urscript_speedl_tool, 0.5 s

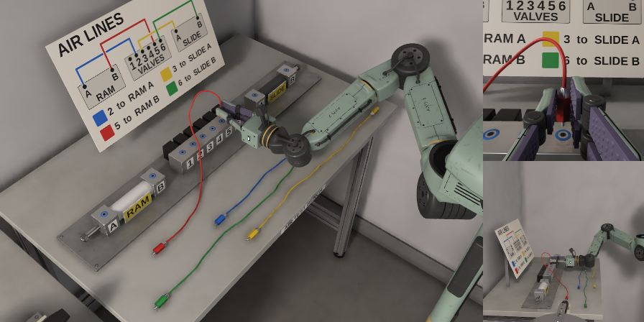R -45 957 1108, -77 1 63, 63 -1 77, 13. Base. Camera 1879, 0 72 69, 100 0 0

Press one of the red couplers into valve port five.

speedl(in_tool([-0.043, -0.001, 0.000, 0.00, 0.00, 0.00]), a=5)
rq_move(255)
set_base([0.000, 0.000, 0.000])
